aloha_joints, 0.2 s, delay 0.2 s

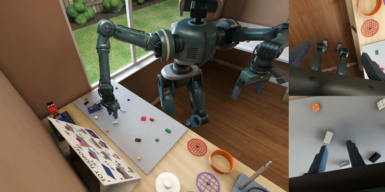R joints 16 118 -71 107 111 -36 39, 188 -578 61, -1 0 -100, -81 -58 1, 42. L joints 109 14 -93 80 -72 95 -114, 475 21 311, 0 0 -100, 0 -100 0, 110. Torso joints 370. Base. Camera 851 -540 797, -71 18 -68, 28 96 -4
[1.908, 0.250, -1.618, 1.403, -1.255, 1.661, -1.981, 1.00, 0.276, 2.056, -1.236, 1.876, 1.945, -0.621, 0.681, 0.38, 0.370, 0.000, 0.000, 0.000]

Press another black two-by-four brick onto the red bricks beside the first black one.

[1.908, 0.250, -1.618, 1.403, -1.255, 1.661, -1.981, 1.00, 0.178, 1.798, -0.799, 1.846, 1.651, -0.931, 0.806, 0.38, 0.370, 0.000, 0.000, 0.000]
